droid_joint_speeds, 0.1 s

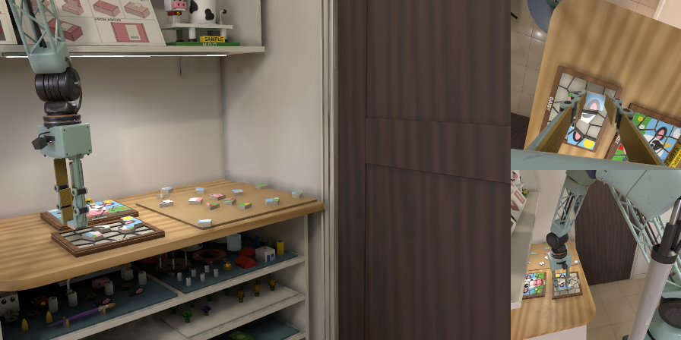R joints -46 31 123 -1 25 37, 467 444 71, 2 1 -100, -17 99 1, 48. Torso joints 7. Base. Camera -5 -884 425, 62 76 -18, 77 -64 -3

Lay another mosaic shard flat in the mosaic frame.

[-0.03, -0.02, 0.11, 0.03, -0.09, 0.25, 0.78, 0.000, 0.000, 0.000, 0.00]
